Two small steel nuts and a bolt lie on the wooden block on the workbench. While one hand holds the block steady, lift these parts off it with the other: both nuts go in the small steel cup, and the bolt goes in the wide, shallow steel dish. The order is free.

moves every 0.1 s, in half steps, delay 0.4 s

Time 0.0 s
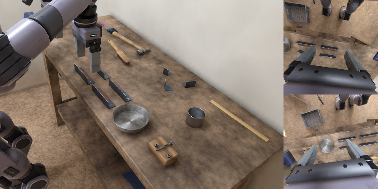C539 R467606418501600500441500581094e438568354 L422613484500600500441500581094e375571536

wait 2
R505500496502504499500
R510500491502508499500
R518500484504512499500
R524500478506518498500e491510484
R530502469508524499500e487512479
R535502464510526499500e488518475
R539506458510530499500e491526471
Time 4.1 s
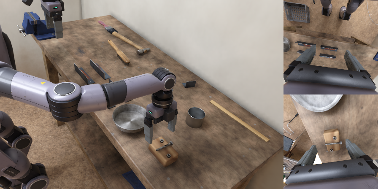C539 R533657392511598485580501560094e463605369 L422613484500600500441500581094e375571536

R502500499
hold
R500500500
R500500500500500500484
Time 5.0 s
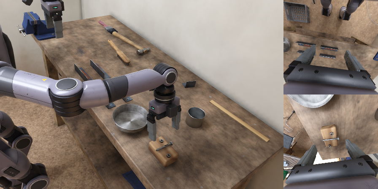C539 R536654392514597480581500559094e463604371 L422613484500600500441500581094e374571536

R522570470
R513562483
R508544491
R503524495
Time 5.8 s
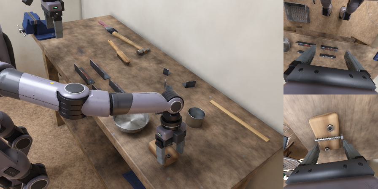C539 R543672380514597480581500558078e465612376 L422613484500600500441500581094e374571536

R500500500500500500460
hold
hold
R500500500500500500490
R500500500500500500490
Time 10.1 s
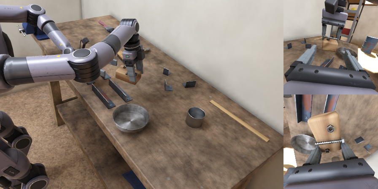C539 R509647464522597491542499591061e468599403 L482646477591500458458500409090e381621544

hold
hold
L513500494500502500488
L525502488
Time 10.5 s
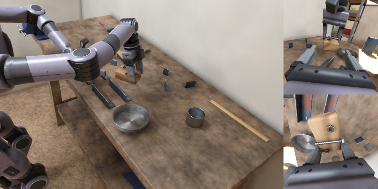C539 R509647464523597490542500591061e468599404 L482647477591500459459500409090e381621543

L544504480
L555504474
L548504478
L533504485
L517502495
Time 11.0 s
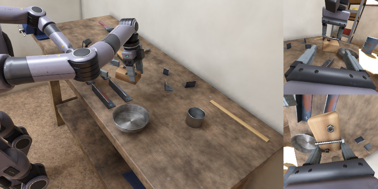C539 R509647464523597490542500591061e468599404 L485647475591500458458500409090e382622541

hold
hold
L500500500502500499460
L500500500502500499460
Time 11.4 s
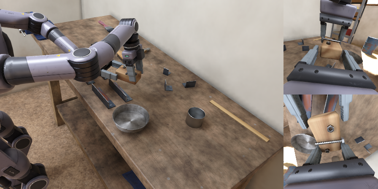C539 R509647464523597490542500591061e468599404 L494648471591500458458500409078e386626532

L499500498500500500460
hold
hold
L500500500500500500460
L500500500500500500490
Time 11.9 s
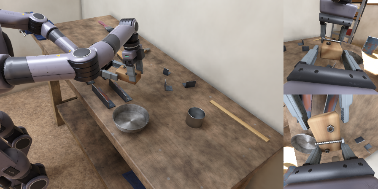C539 R509647464523597490542500591061e468599404 L495648471591500458458501409078e387626531

L500500500500500500490
L500500500500500500490
hold
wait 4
R500500500500500500519
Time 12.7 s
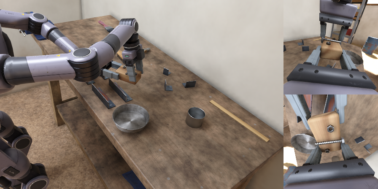C539 R509647464523597490542500591061e468599404 L495648471591500458458500409061e387626531

hold
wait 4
R498494501
R496484501
R491466505502502499460
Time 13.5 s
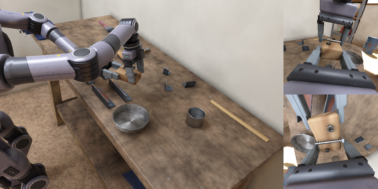C539 R510647464523597490542500591080e468599404 L495648471591501458458500409061e387626531

R485446507503508501460
R481448506507528502460
R482472504515556501460 L498498501
R485492499520576504483
R484500497520582504500
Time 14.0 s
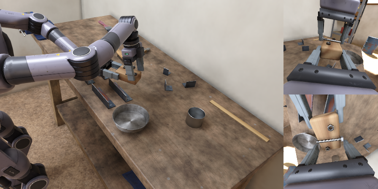C539 R509643464523597490542499591080e468597404 L495648471591501458458500409061e387626531

R483500499518584505500e499496490
R484498501515584508500e498496494
R485496499513584508500
R483498499513586508500
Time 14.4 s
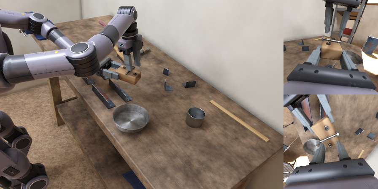C539 R505636465517598493571493570026e467595404 L495648471591501458458500409061e387626531

R483500499511582507500
R485498500507574508500
R487498500504558507500
R494498500504538505500
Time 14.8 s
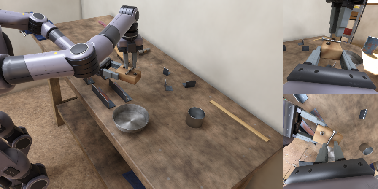C539 R502636465509600497599492515023e467595402 L495648471591501458458500409061e387626531

R496500499503520503500
hold
R500500500500502500500
hold
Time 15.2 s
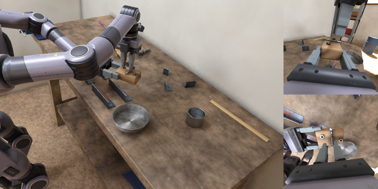C539 R498635465502600500593499462023e467595401 L495648471591501458458500409061e387626531

hold
hold
hold
hold
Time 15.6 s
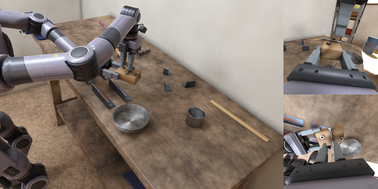C539 R498635465500600501589501454023e467596400 L495648471591501458458500409061e387626531

R506502506
R513508515
R521518525
R524524528498502501500
R516526518
R504524507500500500500
R500514500
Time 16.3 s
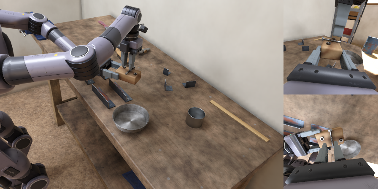C539 R499636466500600501589501454023e467596402 L495648471591501458458500409061e387626531

hold
hold
R500500500500500500477
hold
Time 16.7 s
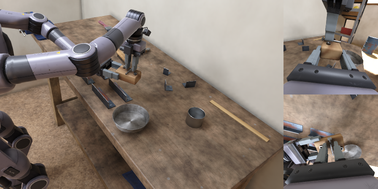C539 R503641470500600501588501453023e467598408 L495648471591501458458500409061e387626531

hold
hold
hold
hold
hold
